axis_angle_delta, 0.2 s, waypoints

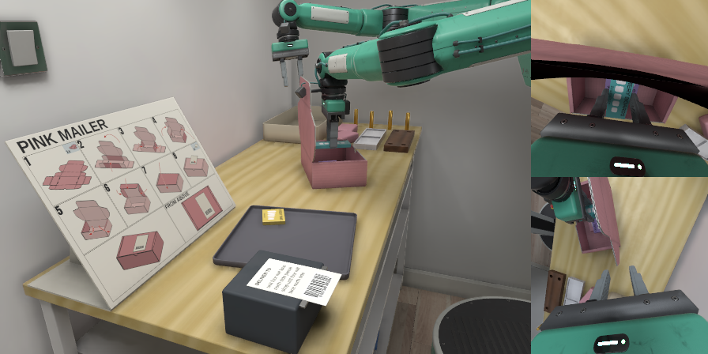R 751 -180 251, -14 23 -96, 96 27 -8, 36. L 618 -31 103, 0 0 -100, 24 -97 1, 39. Base. Camera 545 1101 407, 22 -91 -34, -97 -22 -4

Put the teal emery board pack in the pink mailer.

right position: 0.0 0.0 0.0; rotation: 0.18 -0.23 -0.96 0.2
left position: 0.4 -0.7 -5.5; rotation: -0.21 -0.23 0.95 1.1; gripper: 3.8
base: 0.0 -0.1 0.0
